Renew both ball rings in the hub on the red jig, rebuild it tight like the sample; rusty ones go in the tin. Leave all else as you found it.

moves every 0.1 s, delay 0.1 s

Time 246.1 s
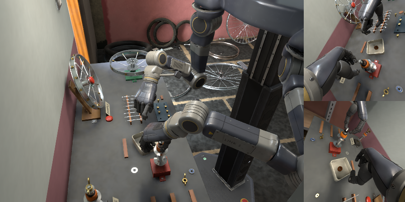C540 R493668419494599484467483407019t516523606i517571607m506543574r490540566l479539559e551668489 L502660373500600500587500451021t515472624i521435625m504435625r488434622l473432609e591623323

L513500506
L523500514
L524500526
L519500536e494502502
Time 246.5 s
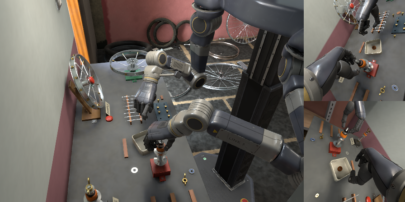C540 R493668418494599484467483407019t516523606i517571607m506543574r490540566l479539559e551668489 L508660378499600500587501451025t515472624i521429626m504433626r488434622l473432609e595624323

L506500532i499507499e483499503
L491500517i499501500e479498504
L480500495e485496502
L476500476i500499500
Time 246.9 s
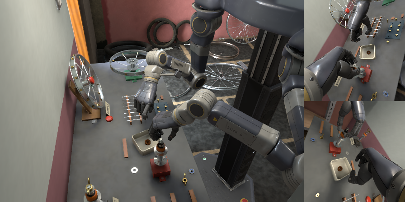C540 R493668419494598484467483407019t516523606i517571607m506543574r490540566l479539559e551668489 L506661385500600500587500451022t515472624i521435625m504435625r488434622l473432609e588623324

L485500468
L496499468
L499499479t493493498
Lt499498499
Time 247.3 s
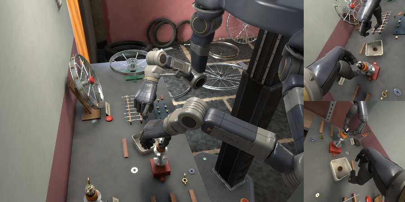C540 R493668419494599484467483407019t516523606i517571607m506543574r490540566l479539559e551668489 L502661373500600500587500451023t515473625i521435625m504435625r488434622l473432609e591623323

L501499501
hold
R501500500t500498500i499501500 L502499502t501501500m500499500r500499500l500499500
R499504494501498500500 L504499505500499500500
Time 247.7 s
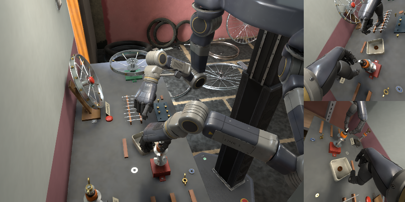C540 R493668419494598484467483407020t517523606i517572607m506543574r490540566l479539559e551668489 L502661373500600500587500451021t515471624i521435625m504435625r488434622l473432609e591623323

R496509487502495499500 L507500510500497500500
R492517477502491499500 L507500513500497500500
R489523467503488499500 L507500512500497500500t500497500i500503500m500504500r500504500l500504500e500499499
R487529459504485499500 L505500508i500504500m500505500r500505500l500505500
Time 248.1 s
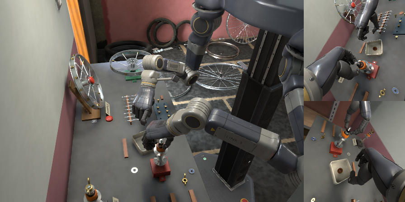C540 R490675409498599488479487403022t517521606i517572607m506543574r490540566l479539559e533665496 L505661378500600500589500454021t515472624i521435625m504435625r488434622l473432609e592623323

R486532453505484500500 Lm500505500r500505500l500505500
R486533451505483500500 Lt500497500i500504500m500505500r500505500l500505500
R487533453505483500500 L501499500i500504500m500505500r500505500l500505500
R488532458504485501500 Lt500500501i500499500m500505500r500505500l500506500
